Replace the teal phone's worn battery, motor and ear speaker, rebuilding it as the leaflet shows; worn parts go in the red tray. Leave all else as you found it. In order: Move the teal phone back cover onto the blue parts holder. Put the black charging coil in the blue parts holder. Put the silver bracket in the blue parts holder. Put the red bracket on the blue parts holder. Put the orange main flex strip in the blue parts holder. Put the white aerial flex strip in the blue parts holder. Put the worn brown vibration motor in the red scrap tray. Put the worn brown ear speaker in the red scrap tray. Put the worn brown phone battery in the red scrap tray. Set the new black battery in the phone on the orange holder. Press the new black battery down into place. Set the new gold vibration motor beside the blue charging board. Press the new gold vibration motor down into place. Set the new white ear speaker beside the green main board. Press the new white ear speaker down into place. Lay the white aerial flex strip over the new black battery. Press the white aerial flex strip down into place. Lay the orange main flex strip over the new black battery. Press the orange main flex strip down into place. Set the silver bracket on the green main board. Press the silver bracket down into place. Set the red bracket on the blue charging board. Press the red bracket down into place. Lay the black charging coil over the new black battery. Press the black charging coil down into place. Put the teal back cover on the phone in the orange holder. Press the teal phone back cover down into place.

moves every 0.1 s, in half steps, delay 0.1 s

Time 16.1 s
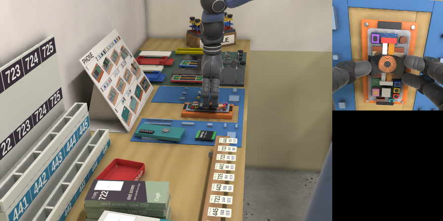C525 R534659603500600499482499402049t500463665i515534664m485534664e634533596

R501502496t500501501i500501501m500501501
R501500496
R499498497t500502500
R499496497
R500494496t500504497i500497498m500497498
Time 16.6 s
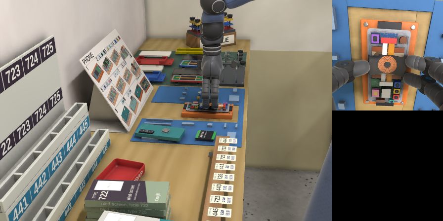C525 R534659603500600499482499402054t500460667i515536665m485537666e634533597

hold
R501494498i500498498
hold
Rm500499499
R500496496t500502499
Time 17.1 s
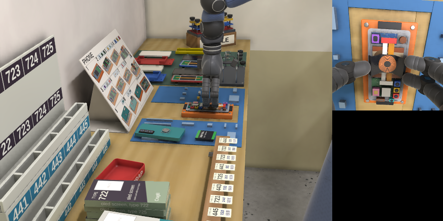C525 R534659603500600499482499402050t500462665i515535663m485535664e634533596

Ri500499499
Rt500503498i500498498m500499499
Rm500498498
hold
Ri500498498m500499498
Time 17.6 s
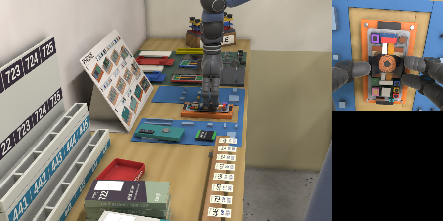C525 R534659602500600499482499402048t500462663i515534662m485533662e634532596

hold
R501496498499498502500t500503499m500499499
Rt500504496i500497498m500497498
Rt500504496i500497499
Rm500498499
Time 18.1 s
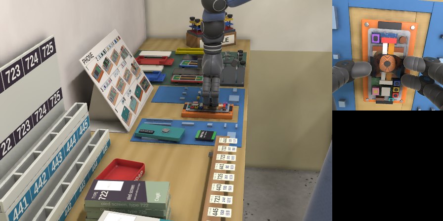C525 R534658602500600499483499401044t500465660i515532659m485532659e635533596

R499496497
Rt500503499i500496500m500496500
hold
hold
Ri500497499
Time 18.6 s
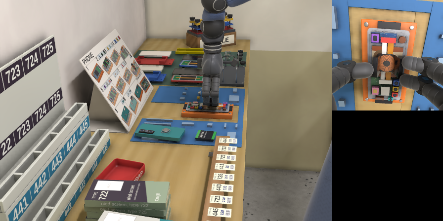C525 R534658602500600499483499401039t500468659i515530660m485529660e635533596

Rm500498499
Ri500497499
R501498498
R501498498500502500500
hold
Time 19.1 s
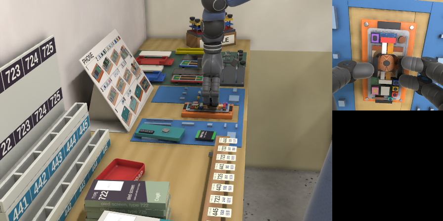C525 R534658602499600499483499402038t500468658i515529659m485529659e635533596

R500498500500500500500
hold
R501498498
Rm500498499
hold
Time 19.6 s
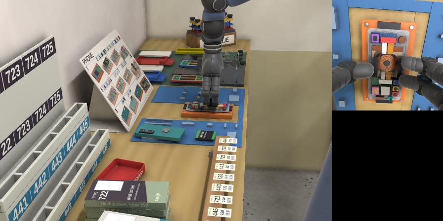C525 R534658602499600498483498402038t500468658i515529659m485529659e636533597

hold
R501496498500500500500
hold
hold
hold
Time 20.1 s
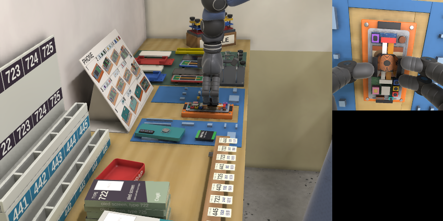C525 R534658602500600498482498402037t500468658i515528659m485528659e636533597

hold
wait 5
R499496497
hold
Rt500503500i500497499m500497499
hold
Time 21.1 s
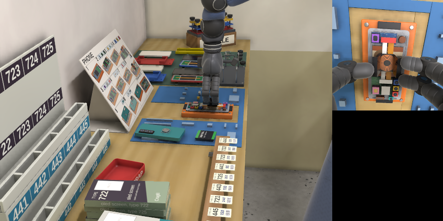C525 R534658602500600498482498402037t500468658i515528659m485528659e636533596

hold
R501496498498500499500i500498500m500498500
Rt500502500i500498500
Ri500498500m500498500
Rt500502500i500498500
